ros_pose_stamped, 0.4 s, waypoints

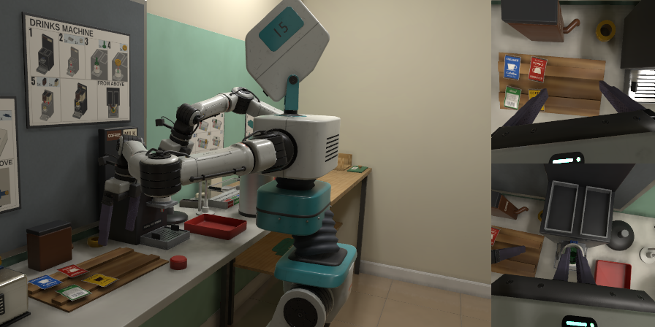R 476 92 194, 38 0 -93, -3 -100 -1, 14. L 465 332 98, 17 2 -99, 13 -99 0, 128. Base. Camera -340 1287 508, 39 -91 -16, -92 -40 4
right_pose: {position: {x: 0.4765, y: 0.0916, z: 0.1944}, orientation: {x: -0.981, y: 0.016, z: -0.191, w: 0.003}}
right_gripper: {position: 0.0144}
left_pose: {position: {x: 0.4646, y: 0.3320, z: 0.0981}, orientation: {x: -0.994, y: -0.067, z: -0.086, w: 0.004}}
left_gripper: {position: 0.1280}
base: {forward: 0.0000, left: 0.0000, turn_left: 0.000}

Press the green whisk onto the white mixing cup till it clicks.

right_pose: {position: {x: 0.4772, y: 0.0910, z: 0.1974}, orientation: {x: -0.981, y: 0.015, z: -0.195, w: 0.000}}
right_gripper: {position: 0.0377}
left_pose: {position: {x: 0.4644, y: 0.3317, z: 0.0983}, orientation: {x: -0.994, y: -0.067, z: -0.087, w: 0.004}}
